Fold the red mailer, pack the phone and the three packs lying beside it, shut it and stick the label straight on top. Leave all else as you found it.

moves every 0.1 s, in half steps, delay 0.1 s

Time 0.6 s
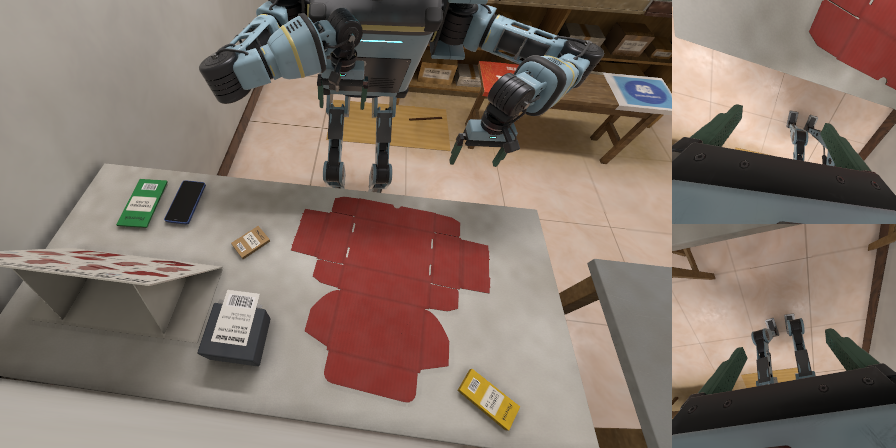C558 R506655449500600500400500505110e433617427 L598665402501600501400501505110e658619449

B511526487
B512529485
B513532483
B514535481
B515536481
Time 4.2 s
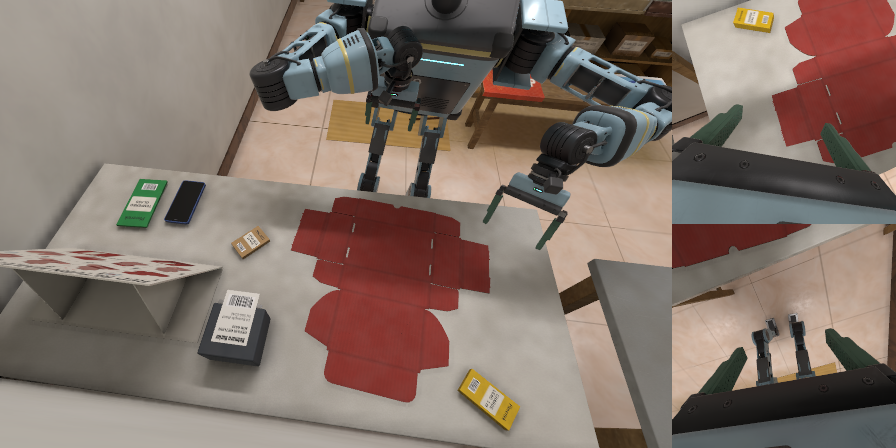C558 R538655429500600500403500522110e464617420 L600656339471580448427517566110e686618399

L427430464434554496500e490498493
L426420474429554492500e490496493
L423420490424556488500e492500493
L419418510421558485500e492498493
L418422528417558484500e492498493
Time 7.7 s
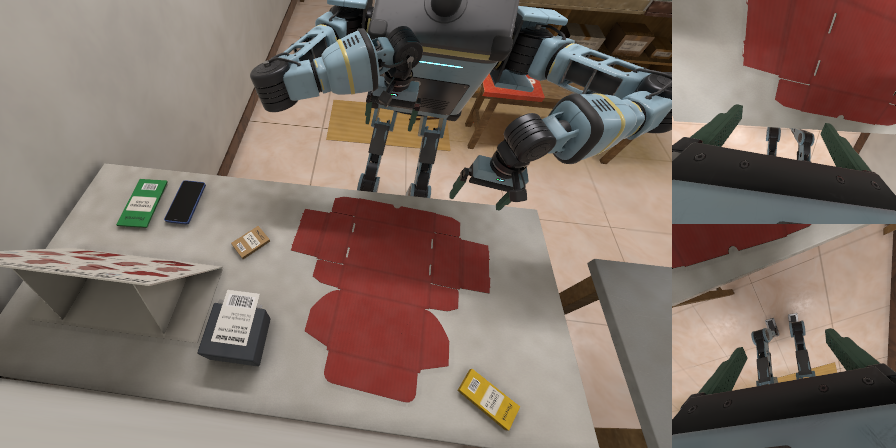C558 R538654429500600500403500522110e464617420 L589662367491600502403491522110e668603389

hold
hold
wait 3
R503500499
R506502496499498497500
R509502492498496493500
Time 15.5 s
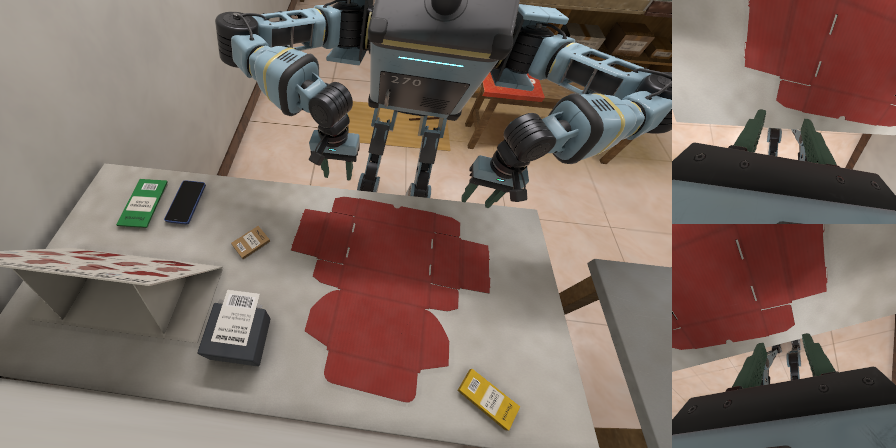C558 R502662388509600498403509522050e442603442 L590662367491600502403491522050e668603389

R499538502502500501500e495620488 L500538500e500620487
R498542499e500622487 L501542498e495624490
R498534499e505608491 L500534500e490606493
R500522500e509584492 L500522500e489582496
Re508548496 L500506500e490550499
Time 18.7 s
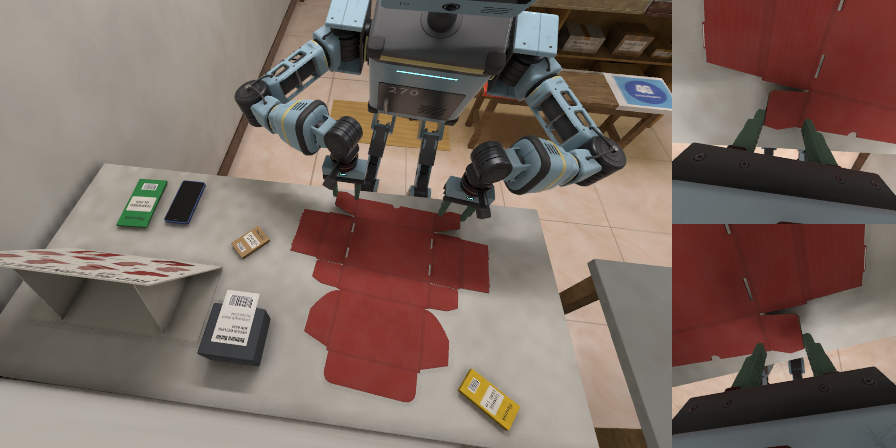C558 R509683388507600498403507522052e446643436 L581683370493600501403493522052e659643384

R511480497499500491500 L489480503503502509500
R491488503495500484500 L509488499505500518500
R466510508487500469500 L534512492502498534500
R452534512480502456500 L547534490502498547500
R464548507474506458500 L536548493495496549500
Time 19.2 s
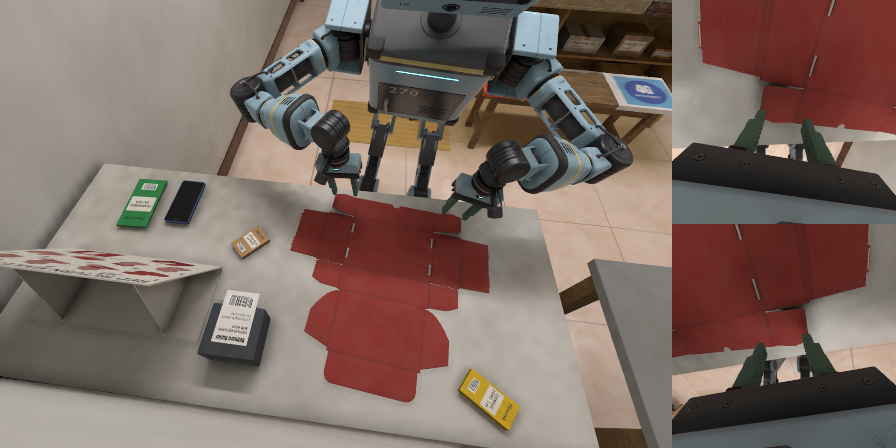C558 R507682388524597492406525521050e441643442 L584682369475597503405475521050e666644388

R485546500469510465486 L512544495487490546486
R513520492466514474500 L484518499482486538500
R532490485463518484470 L464490501475482532478
R542472482462520494500 L454472500469480524500
R537470482465522499477 L458470499467478517477
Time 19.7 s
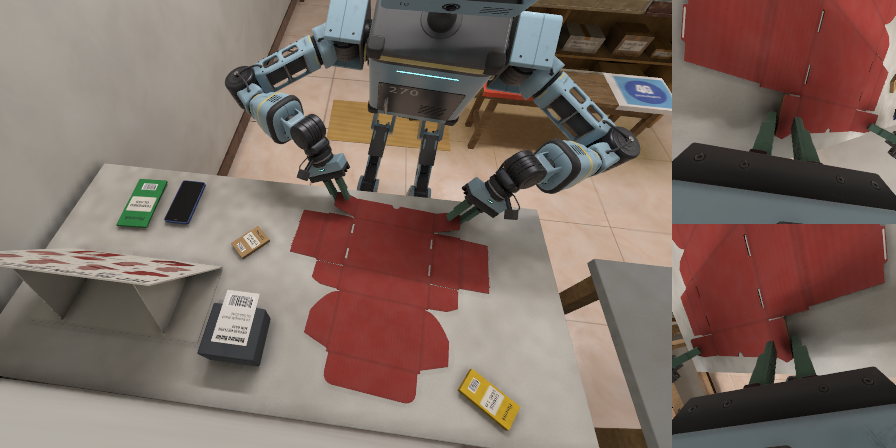C558 R508686387543581460418553519020e432650464 L582686369444581483418447518020e685651403

R516482488477514499500 L480484498478486510500
R497498497490506499500 L503500499492494504500
R494504500 Le510492503
hold
hold
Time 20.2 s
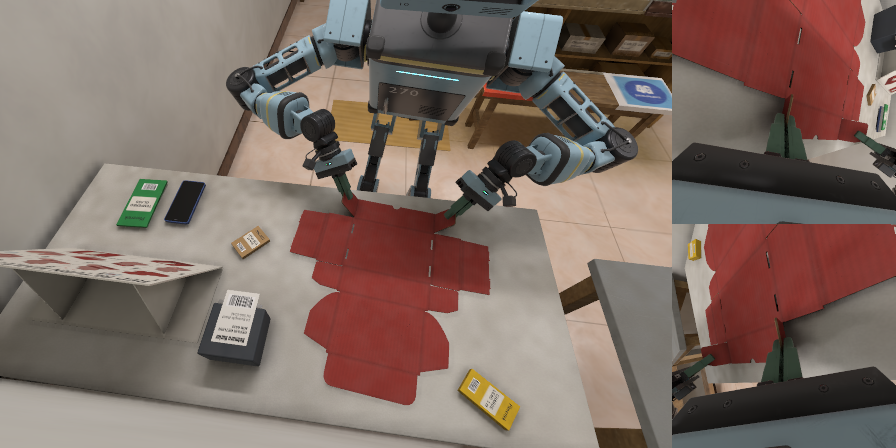C558 R511684385540574446419557518002e432652466 L579684369441574469420444519002e685653404

hold
R490496491524504485500 L506498487528496505500
R485492482546508467500 L505494477558494510500
R484490478556510457500e507492473 L507492473569490514500
R483494482557514453500e508496475 L507494477573486515500
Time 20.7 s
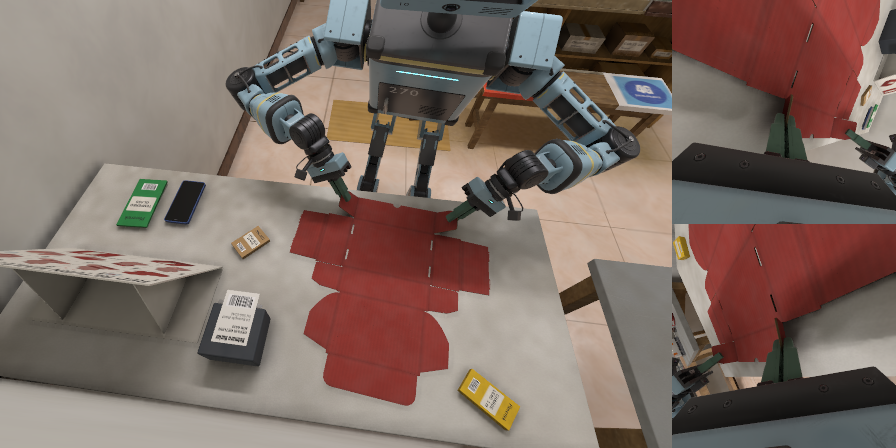C558 R509683383552576461430564532002e432651464 L579683366436576488423436501002e685652403

R484498484558522451500e510510482 L509500480574480517500
R481502486558528449500e512520489 L509504480574474517500
R483506488559534452500e509520497 L510508482575466515500
R484506491561538454500e506516502 L509508486576460512500
R488508492564544457500 L508510488577456508500
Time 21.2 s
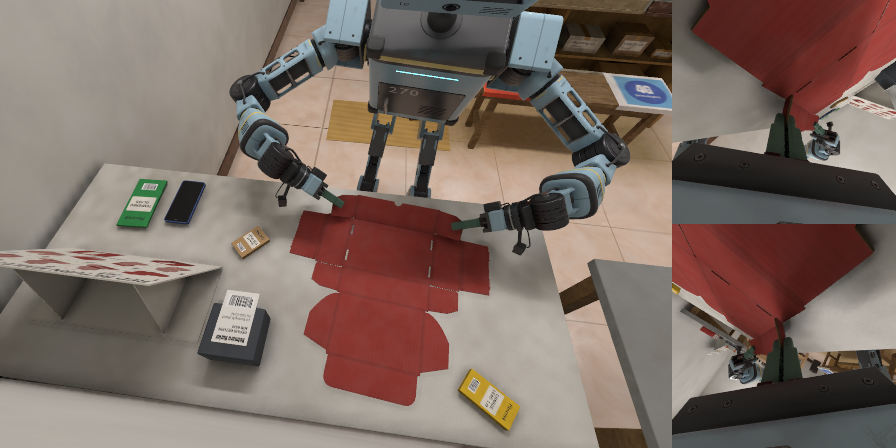C558 R505683379580558483474558577002e435655461 L581683361421558520443442442002e681655402

R489506494567548461500 L507508490577452503500
R491504495573550469500 L507506492579448496500
R495502496577552476500 L504504493580448486500
R496502494581550484500 L502502492579450477500
R496500492583546489500 L499500491581454471500
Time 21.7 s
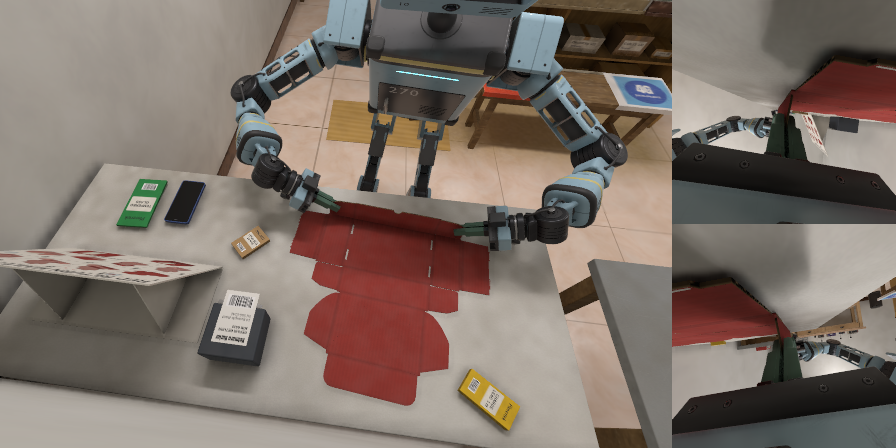C558 R504684377587544477526498596002e435657463 L581684359412544518481502402002e683658404

R497498489586540494500 L498500487580460467500
R497500484587534496500e506468456 L497500484579466462500
R496502480587526498500e515468440 L494504479577474462500
R497502478582520499500 L494506479575480463500
R497502484554512501500 L497504484548488473500
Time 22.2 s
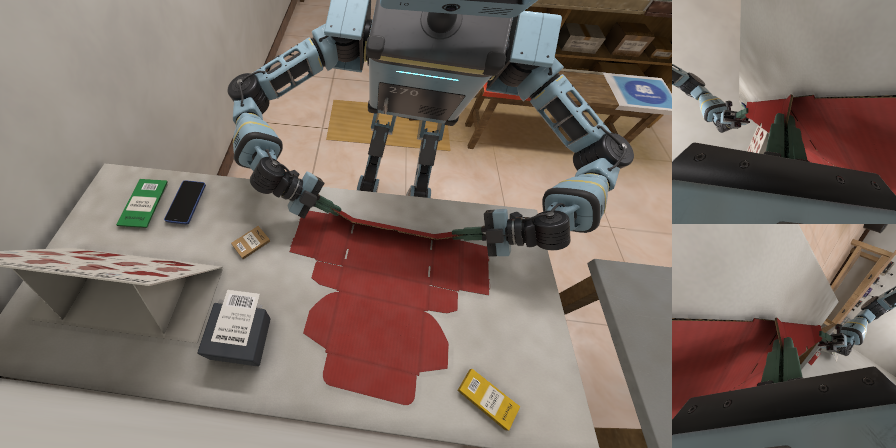C558 R503684373583554490550433554002e436650455 L580684355421554528521568429002e677652397

R497500495516504501500 L502502494516496490500
R499500510472494502500 L506500508475506511500
R499498516437484501500 L510500516443516528500e546508534
R498498520420478502500 L511500518426522533500
R498498520415474504500 L509500518422524534500
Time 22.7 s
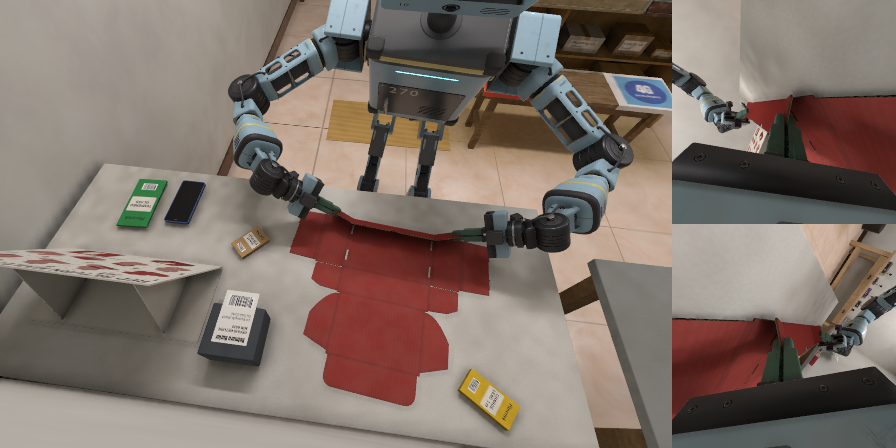C558 R504684374584553486548441565002e436650454 L580684355418552524515559421002e677651396

R496500518413472508500 L510500516421528531500
R498502518414470512500 L510502516418532528500
R498502518413470516500 L508502515415530523500
R499502516418474520524e493510542 L508502515418526520524
R498500512445484514500 L507500511444516511500
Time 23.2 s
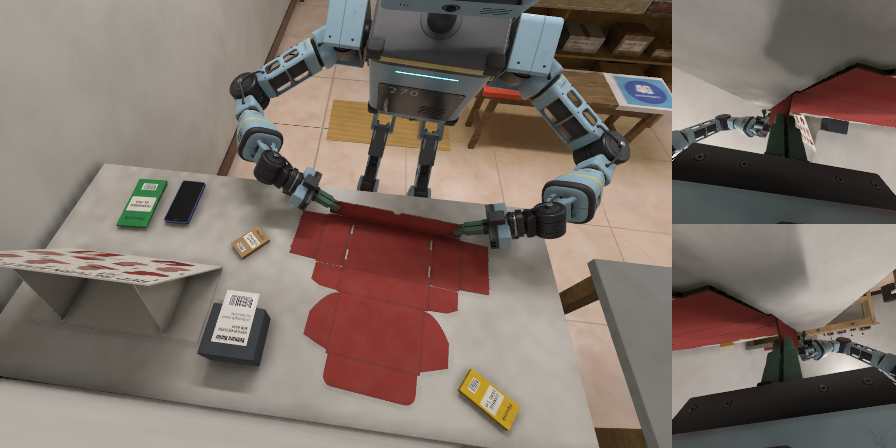C558 R504685379585543471527510596002e433657467 L582684360411544511483490402002e685657406

R500500506477494505500 L503498505477506505500
hold
R500500500499500502500 L498500499501500498500
R501498503504506520500 L502500501496494480500
R501498503509512543500 L503498503491488457500
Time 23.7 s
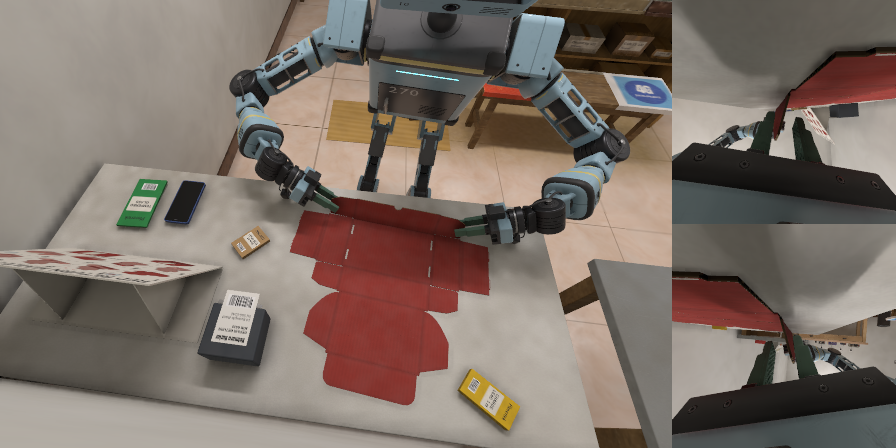C558 R503685380584544468522528594026e433657470 L582685360411545508478473406026e687658409

R499496502512516554500 L504496501485484447500
R497496501513518557500 L503498499487484443500
R498498499516518555500 L500498500489484444500
R501500498516518555500 L498498499489482444500
R503498499515518557500 L498498499487482443500
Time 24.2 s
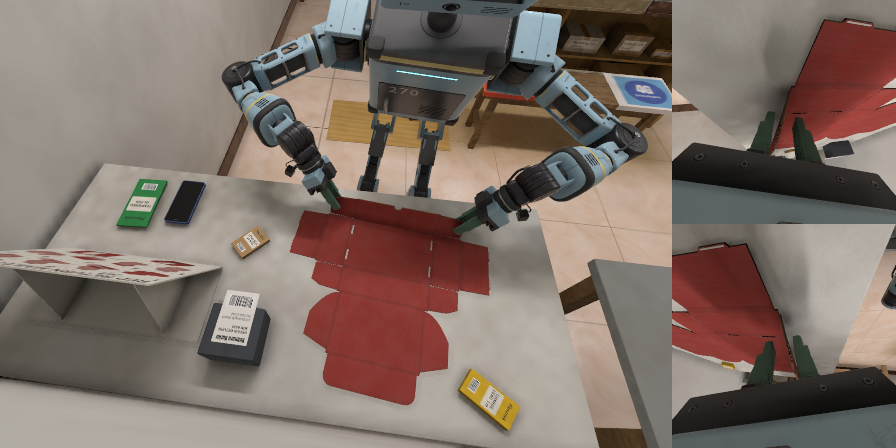C558 R503684380547581466521527594026e431645462 L583684361443581490478473406026e684647401

R503498499516516555500 L498498499487484443500
R504498499516516555500 L496498501489484444500e414468439
R507498498515516553474 L494498500490484446474
R504498499507512536500 L496498499493488464500
L497498501497496484500
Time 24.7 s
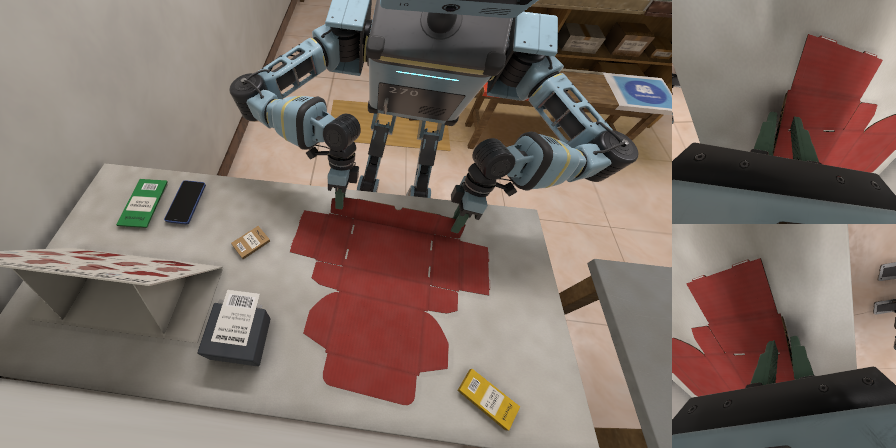C558 R505683379497596473522527594012e442640440 L582683361491596475478474406014e664640386

R501500503501500503500
hold
hold
hold
hold
R502498486503462511505 L494498487499538491505
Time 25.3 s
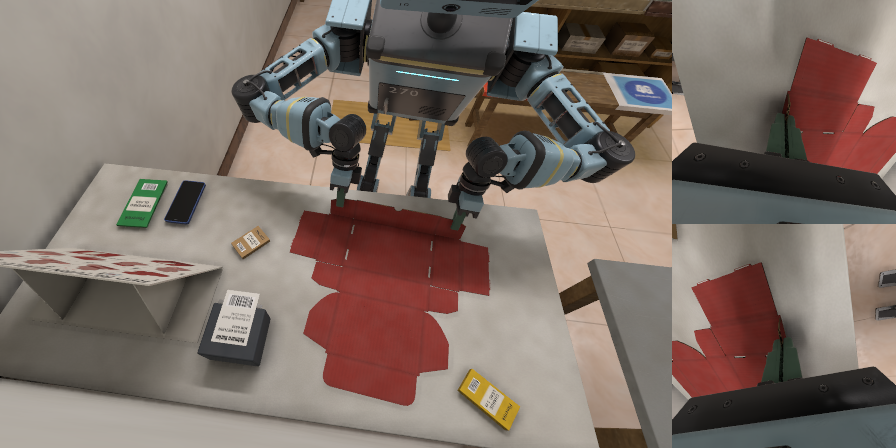C558 R504683380494596474522526594002e444639437 L582683361494596474478474406002e661639384

R503494472506424521500 L487494475498576480500
R507492464507408525500e513472479 L478492472495592475500
R511492466505408525500e516472478 L472492476495592475500
R519494468505408525500e518478476 L468494481495592475500
R524494470505408523500 L465494485495592477500
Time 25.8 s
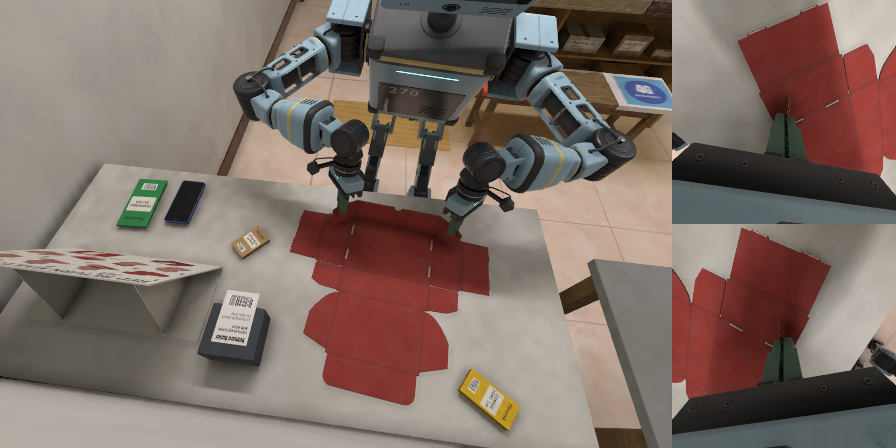C558 R505682372494596474452519586002e447634433 L578681355495597475420481444002e657635382

R529496476505406523500 L463496490495594477500
R534498479505406523500 L461498496495594475500
R536500486505408523500 L463500503495592475500
R538502491505408525500 L463502509495592475500
R539502498505408525500 L466502514495592477500
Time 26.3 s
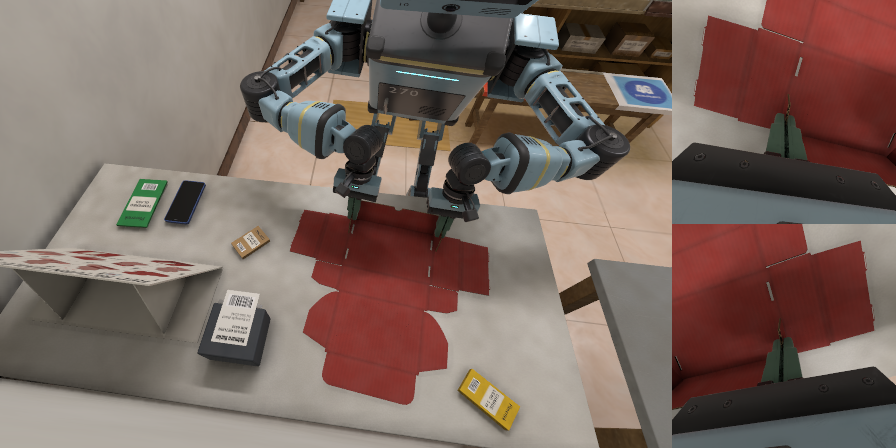C558 R513681367494597475402499519002e453630426 L568680353494596474403501526002e648630379

R537504503505408523500 L469504519495592475500
R535506509505408523500 L471506524495590475500
R532506512505416523500 L478506524497584478500
R520504511504446514500e508486494 L486504517499554485500
R506502502501486503500 L496502505499514496500
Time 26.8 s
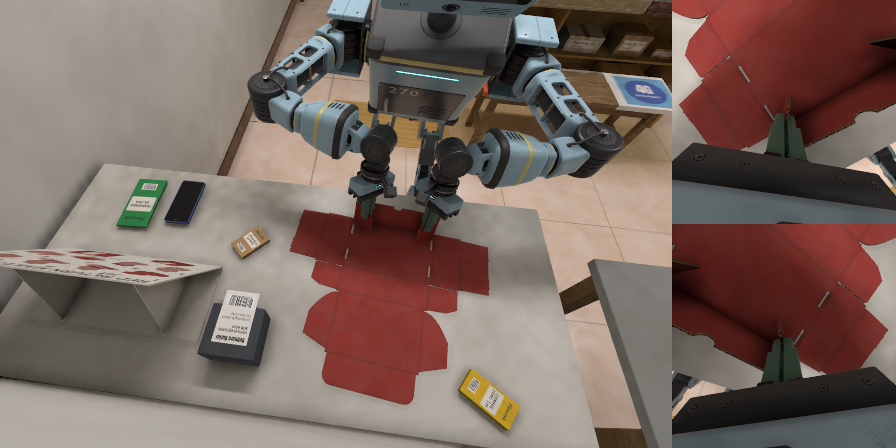C558 R522682369494596474421480442002e459627422 L561681359494597475454520587002e642627378

R490498493499530491500 L505498491501468509500
R478496489497562482500 L515496480503436516500
R472496489496578480500 L520496477504422520500
R471498493494580479500 L523498480504420520500
R472498497494578479500 L526498485504422520500
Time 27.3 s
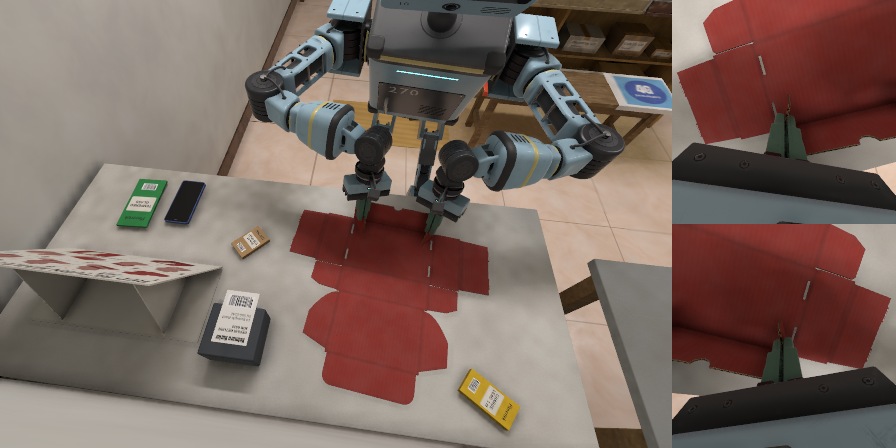C558 R518681367494597475402489481002e457627423 L564681355494597475420511559002e643628378

R470500501495578477500 L529500488506422521500e528504505
R471502505495578477500 L530502493506422521500e530504505
R474502510496574480500 L528502496505426518500e525512506
R485502508497546489500 L517502499503454511500
R495502503499516496500
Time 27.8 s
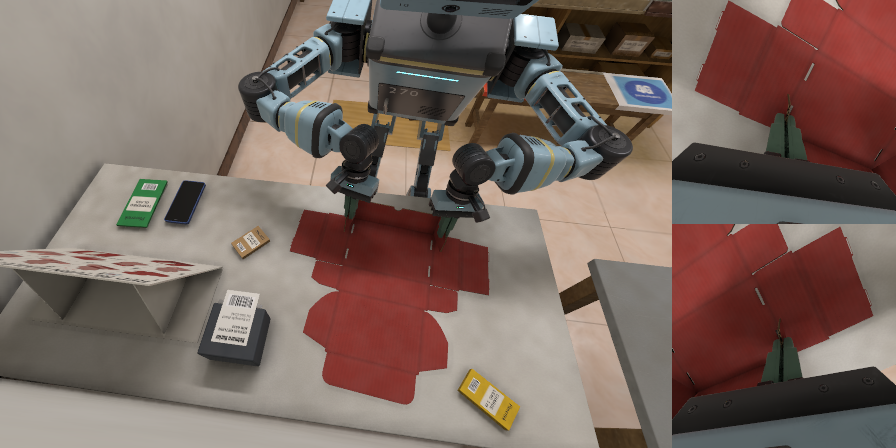C558 R510681368494596474413507548002e452631428 L572680353494597475400492495002e650631380

L500502500500498500500
hold
R503502499500500500528 L500500500500500500528
hold
hold
hold
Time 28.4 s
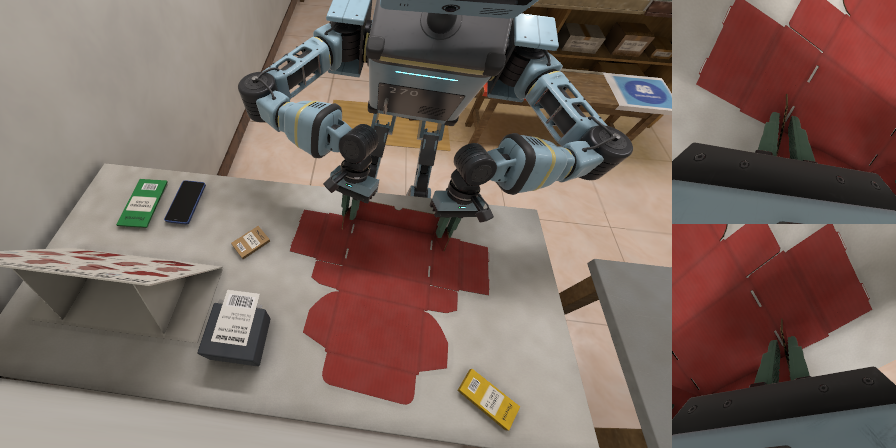C558 R510681368494597475414508550020e451632428 L572681353494597475401492493022e651631380

R499492502 L500492500
R502452513 L503454511
R505416523501506498520 L505418523500492500520
R503432518500538494500e501464498 L505434516503460505500
R499476508502572488500e514484488 L503476505508428509500
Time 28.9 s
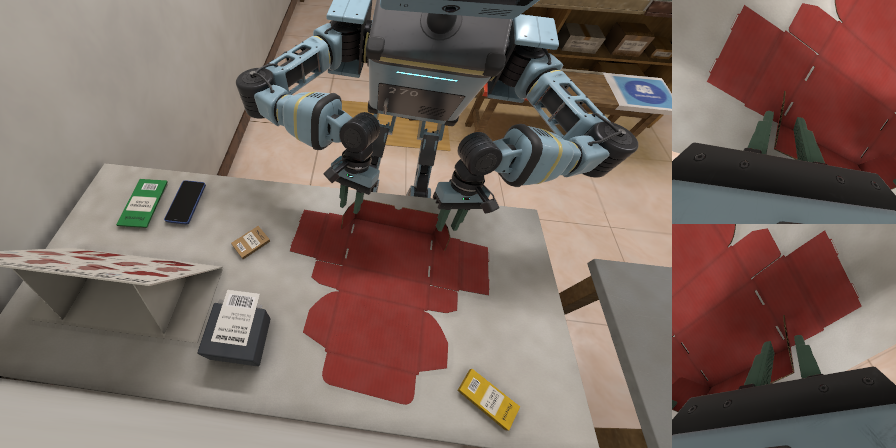C558 R510672370494597475415508552032e451627428 L572671355494597475401492490036e651627380

R496498499505590485500 L503496497509410511500
R496500499505594485500 L505498497509406511500
R493496502503596484500 L509498499509406511500
R491496501502594486500 L509498497509408511500
R489500501504594487500e503498497 L512500495509408511500e500482500
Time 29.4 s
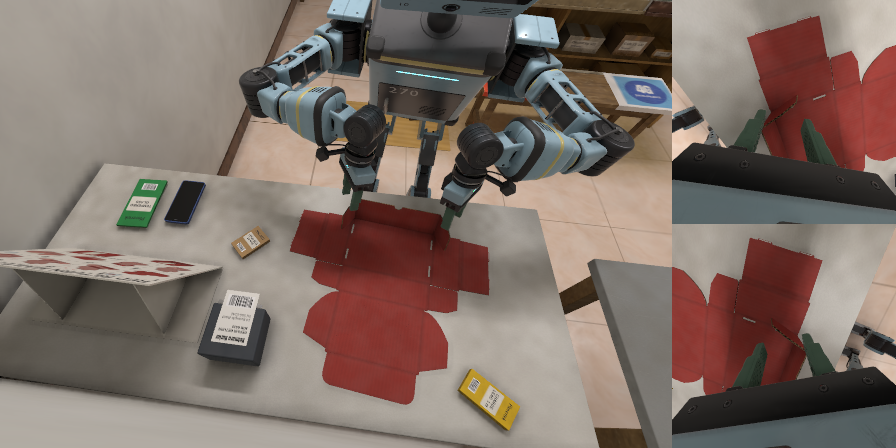C558 R510668371490598483469513594050e454626426 L574668356502598480431487428050e647627379

R487500500503594484500e497482501 L513498494509406511500e506476502
R485498500503594484500e492484506 L515496492509404511500e510492503
R483496501502594486500 L517500493509406511500e514506502
R483500501502594486500 L519502492509406511500
R482498498503594484500 L518498489509406511500
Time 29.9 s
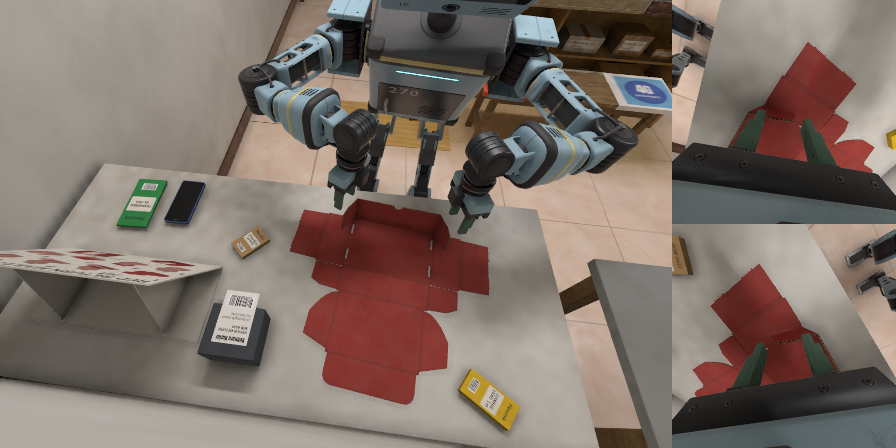C558 R506668372494600495562508578050e453625426 L578667354504600493521492403050e648625379

R480498498503594484500 L521498488509406511500
R476500497505594485500 L523500486509408511500
R476500497504594487500 L524500483509408511500
R476500497502586486500e478504524 L522500484507414511500
R484500497501554492500e484498518 L514500490504446508500
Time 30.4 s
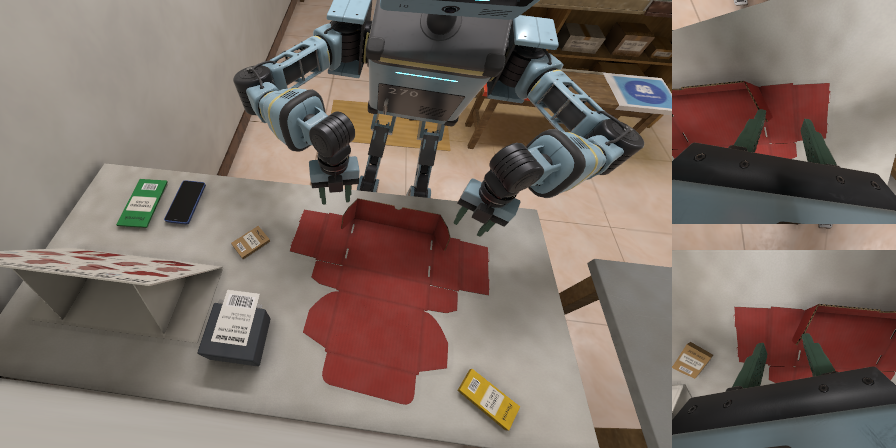C558 R500667371505600499600495501050e449627430 L583667350495600502589505454050e655627381

L503500497501480503500
L500502500
R500500500500500500500
hold
B501500500
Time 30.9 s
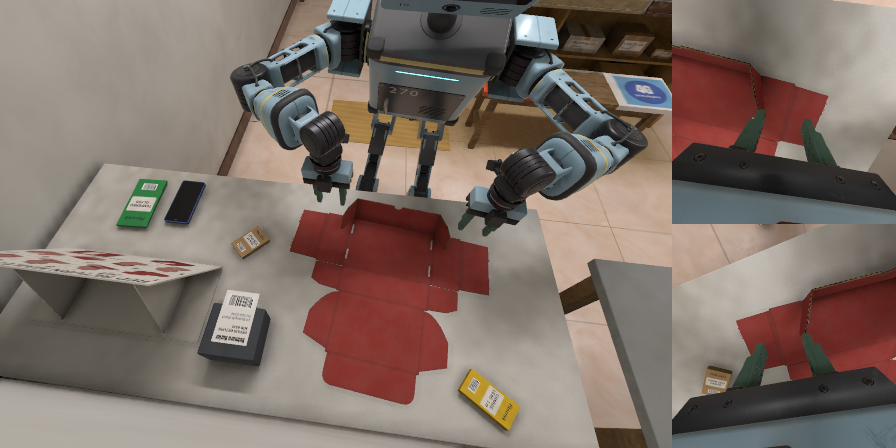C558 R498667371508600497597491477050e447627432 L585667349491600502597509477050e657628382

B508499500
R501500498 B522499500
B537499501
B549498501
B556498501
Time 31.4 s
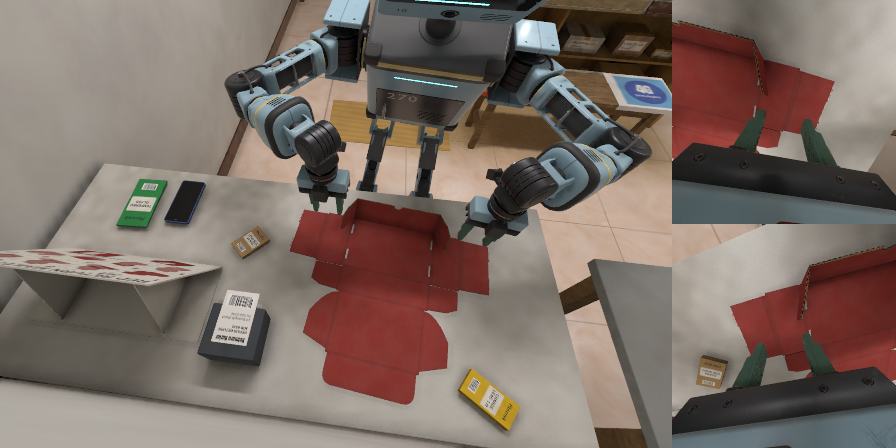C558 R495667360508600497597491477050e445627424 L582667339491600502597509477050e655628374

B557498501
B552498501
B544498501
B531499501
B515499500
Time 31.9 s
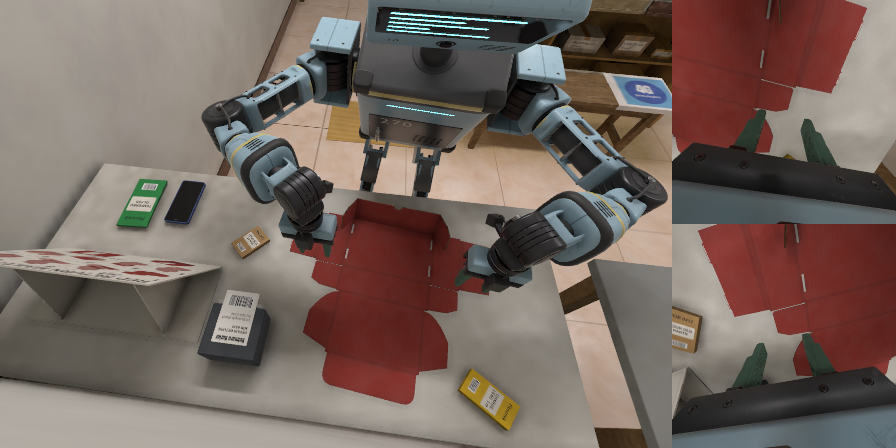C558 R488668332509600498597491478050e438627396 L575667311492600502597509478050e648628347

hold
L502496507
hold
hold
hold
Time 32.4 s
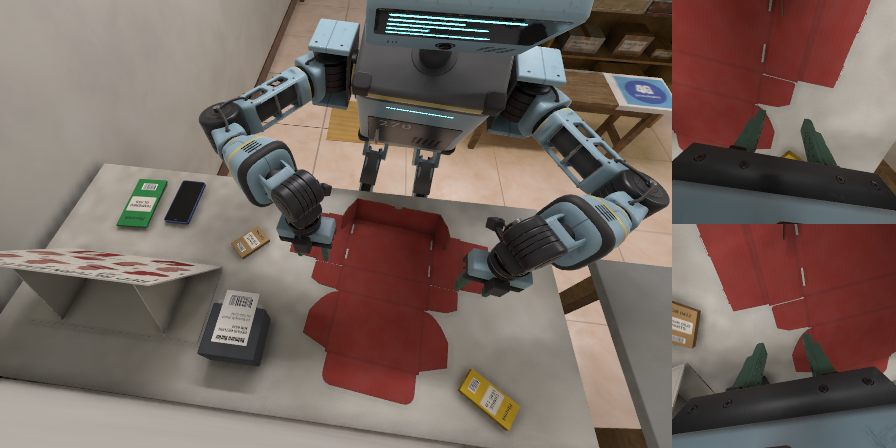C558 R488667331508600497597491478050e437627392 L575667310492600502597509478050e647628343

hold
hold
hold
R505562497 L494560500
R509620497 L489614503
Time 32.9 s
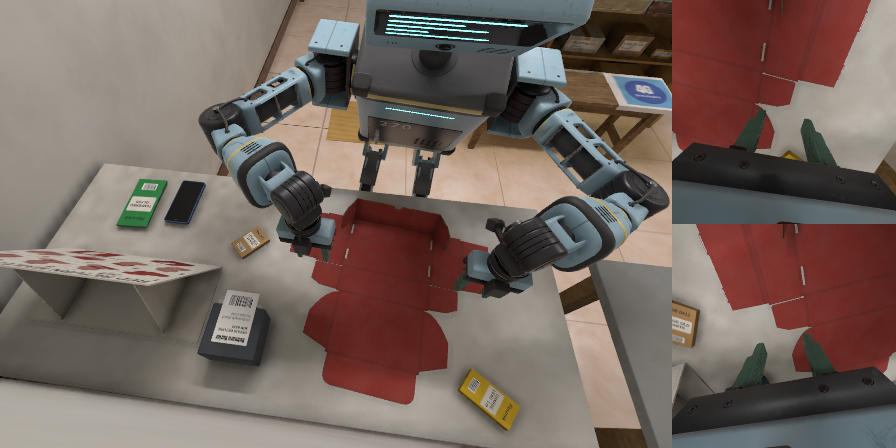C558 R488668331509600497597491478050e437627392 L575668310491600501597509478050e647628343

R509624497502500501500 L488618505
R507588498 L491586501
R504558499 L497558503
R504536499 L497536503
R514516496 L486516504
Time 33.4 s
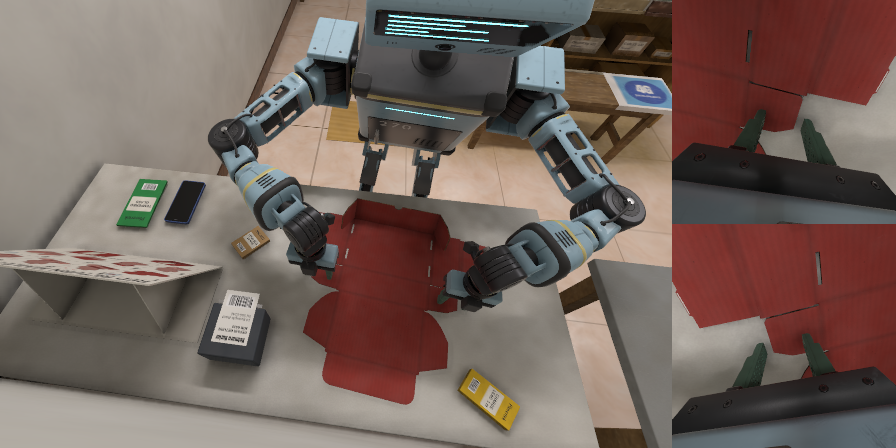C558 R490693331508600498597492477050e438639392 L573692311492600502597509477050e646640344

R523510495 L477506505
R523510495 L478506503
hold
R513508498
hold
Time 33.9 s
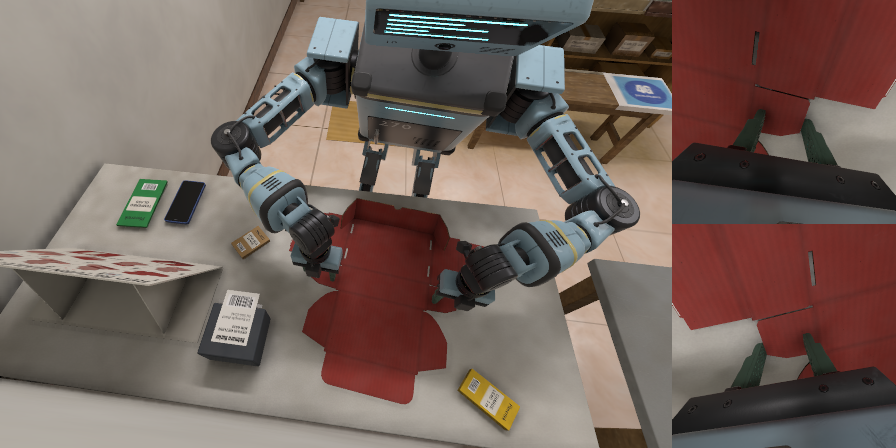C558 R492694330506600498597494477052e440640391 L570693311493600502597507478051e643640343

hold
R511502499 L496502501
R509496499 L496496499
R511484499 L496484501
R511470499 L493470502
R513464498 L489464503
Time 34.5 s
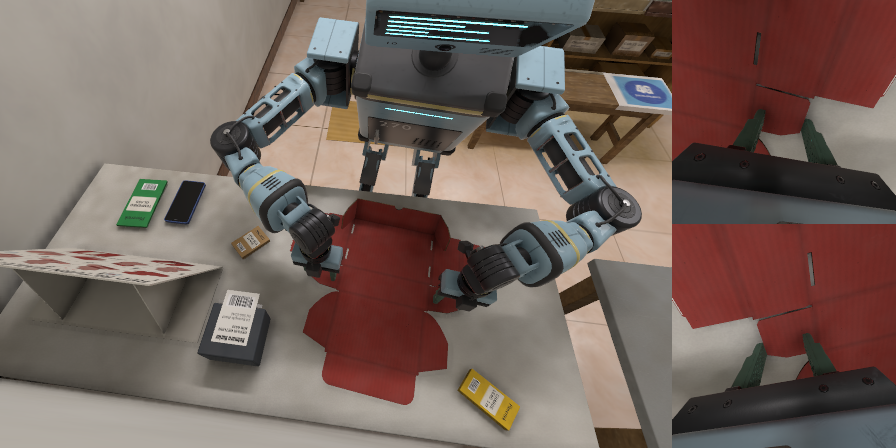C558 R492692330507600498597493477051e440639391 L570691311493600502597507478052e644640343

R515466499 L486466504
R518470497 L482470505
R522472497 L479472506
R525472495 L475472507501502503500
R525476495499500496500 L475476507
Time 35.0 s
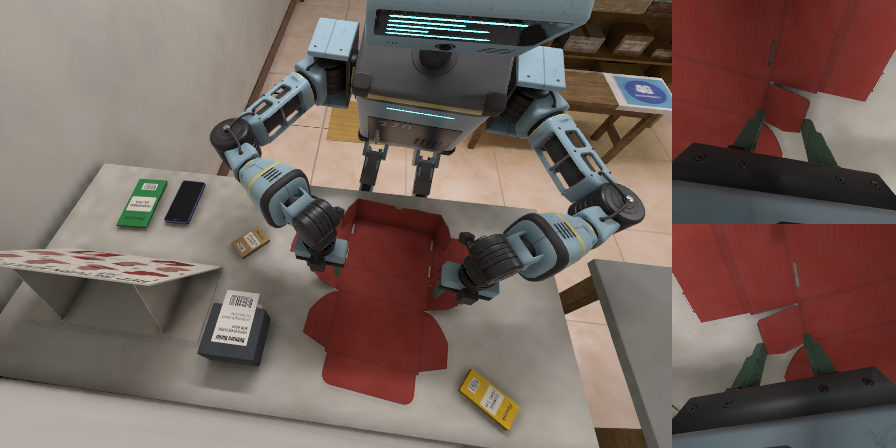C558 R495683329507600498597493477051e441636389 L567683312493600502597507478052e642636342

R511478499499500491500 L491480503501500509500
R491486503497500484500 L509486497505500516500
R466510508498498468500e453518550 L535510490511502531500
R452534512498496453500 L548534488520502542500
R462548509504494449500 L538548493526504542500
